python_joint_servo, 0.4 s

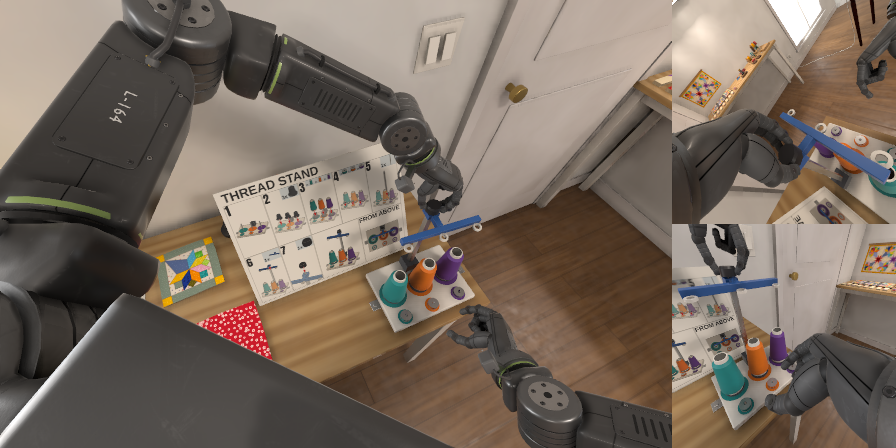R joints 62 58 -123 130 153 55 -24, 365 -120 158, 18 63 -76, 96 -27 0, 24, tips 12 13 104, 12 64 105, 5 36 63, -8 34 55, -18 33 50. L joints 101 23 -123 93 103 -26 -6, 525 -6 269, 0 2 -100, -38 93 2, 23, tips 13 -21 104, 20 -57 105, 5 -57 105, -8 -34 49, -18 -34 44. Torso joints 883. Base. Head 23 56. Camera 120 26 741, 51 22 -83, 39 -92 0
right.servo_j([1.080, 1.013, -2.154, 2.267, 2.677, 0.967, -0.424])
right.gripper.move(0.024)
right.move_thumb(0.012, 0.013, 0.104)
right.move_index(0.012, 0.064, 0.105)
right.move_middle(0.005, 0.036, 0.063)
right.move_ring(-0.008, 0.034, 0.055)
right.move_little(-0.018, 0.033, 0.050)
left.servo_j([1.762, 0.402, -2.139, 1.622, 1.806, -0.451, -0.109])
left.gripper.move(0.023)
left.move_thumb(0.013, -0.021, 0.104)
left.move_index(0.020, -0.057, 0.105)
left.move_middle(0.005, -0.057, 0.105)
left.move_ring(-0.008, -0.034, 0.049)
left.move_little(-0.018, -0.034, 0.044)
torso.move(0.883)
base.move(0.000, 0.000, 0.000)
head.move(0.399, 0.976)

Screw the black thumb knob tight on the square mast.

right.servo_j([1.078, 1.013, -2.154, 2.266, 2.675, 0.968, -0.423])
right.gripper.move(0.025)
left.servo_j([1.467, 0.304, -1.716, 1.162, 2.194, -1.177, -1.388])
left.gripper.move(0.009)
left.move_thumb(0.013, -0.027, 0.103)
left.move_index(0.020, -0.055, 0.105)
left.move_middle(0.005, -0.055, 0.105)
left.move_ring(-0.008, -0.035, 0.048)
left.move_little(-0.018, -0.034, 0.043)
